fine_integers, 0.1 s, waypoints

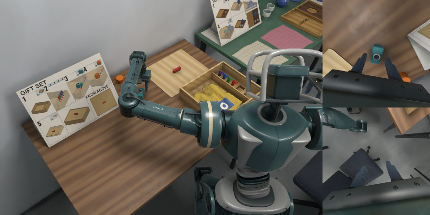R 311 -311 177, 1 0 -100, 96 27 0, 55. L 444 510 70, 0 0 -100, 17 99 0, 54. Base. Camera -618 383 1172, 64 1 -76, 2 -100 1
31145,-31105,17708,18940,24971,-7,5459,44411,51038,7008,2628,31292,65,5351,0,0,0

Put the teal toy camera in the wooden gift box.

31139,-31125,17750,19115,24963,54,5459,44463,51047,3734,2764,31280,65,4751,-9,6,-4
